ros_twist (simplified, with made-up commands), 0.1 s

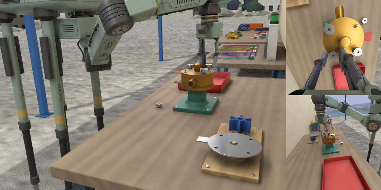R 698 49 167, 0 0 -100, -99 14 0, 34. Base. Camera 901 -967 350, -41 86 -29, 91 42 -5

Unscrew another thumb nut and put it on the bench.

twist: {linear: {x: 0.003, y: -0.001, z: 0.002}, angular: {x: -0.01, y: -0.01, z: 0.13}}
gripper: {position: 0.020}
cmd_vel: {linear: {x: 0.000, y: 0.000}, angular: {z: 0.00}}
